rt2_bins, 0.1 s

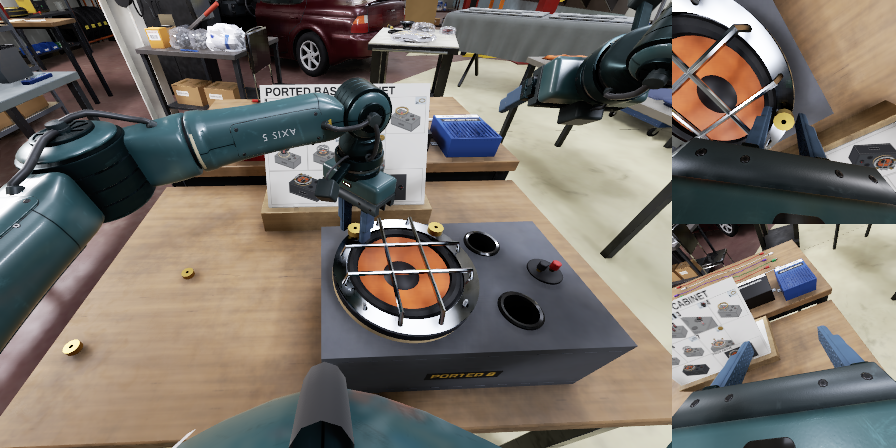R 555 -347 377, 82 -12 -56, -16 -99 -2, 90. L 463 -49 201, -1 -1 -100, 73 68 -1, 34. Base. Head -2 43. Camera 112 -3 537, 74 -3 -68, -4 -100 0

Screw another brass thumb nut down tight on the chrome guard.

0 128 128 128 128 128 128 46 128 128 128 128 128 149 175 128 128 128 128 128
